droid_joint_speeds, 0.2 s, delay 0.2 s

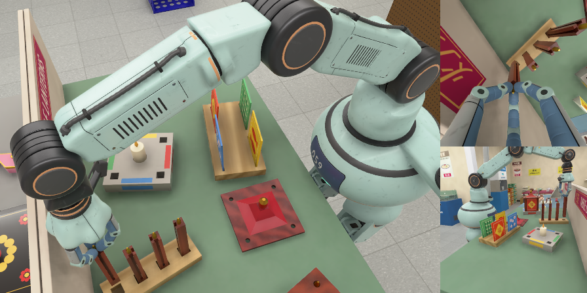R joints -9 49 55 -1 69 -109, 653 107 1021, 4 0 -100, -48 88 -2, 4, tips 0 -10 146, 8 5 146, -9 5 146. Torso joints 308. Base. Camera 540 428 1630, -22 -58 -78, -94 35 1

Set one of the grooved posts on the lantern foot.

[0.35, -0.20, 0.30, 0.05, -0.08, -0.05, 1.00, 0.000, 0.000, 0.000, -0.007, -0.001, -0.002, 0.005, -0.001, -0.005, 0.000, 0.000, 0.000, 0.00]
